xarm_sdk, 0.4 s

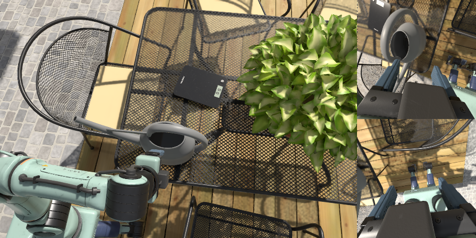R 297 15 1103, 0 0 -100, 0 -100 0, 94. L 256 350 1090, 6 34 -94, 3 -94 -33, 72. Camera 333 284 1696, -6 33 -94, 99 14 -1
right.set_servo_cartesian([296.9, 14.7, 1102.9, 180.0, 0.0, 0.0])
right.set_gripper_position(850)
left.set_servo_cartesian([256.4, 349.8, 1089.6, -160.4, -3.6, 0.4])
left.set_gripper_position(651)

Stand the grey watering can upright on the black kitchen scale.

right.set_servo_cartesian([297.0, 14.7, 1102.9, 180.0, 0.0, 0.0])
left.set_servo_cartesian([250.4, 359.8, 1068.0, -140.5, -7.6, -0.7])
